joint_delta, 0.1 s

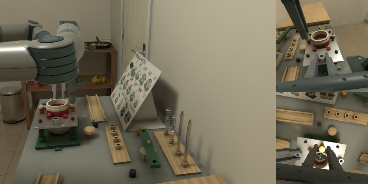R joints 94 18 -85 108 -85 94 -90, 521 -1 961, 0 0 -100, 1 -100 0, 35. L joints 90 61 -107 127 119 -29 130, 462 101 916, 0 -82 -57, -100 0 0, 24. Torso joints 644. Base. Camera 536 -932 1326, 25 90 -35, 97 -25 4

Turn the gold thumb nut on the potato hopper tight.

R490499512499495512175500 L501499498500497500502491 B500500500
